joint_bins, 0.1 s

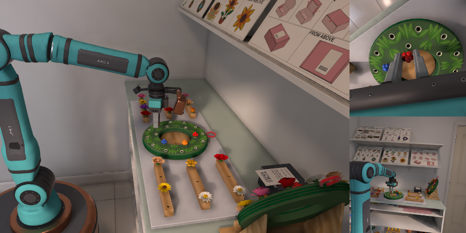R joints -8 -7 110 0 77 13, 577 71 934, 0 -1 -100, 9 100 -1, 23. Base. Camera 630 -953 1499, 2 89 -46, 100 0 4

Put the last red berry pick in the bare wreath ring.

128 128 128 128 128 128 39 128 128 128
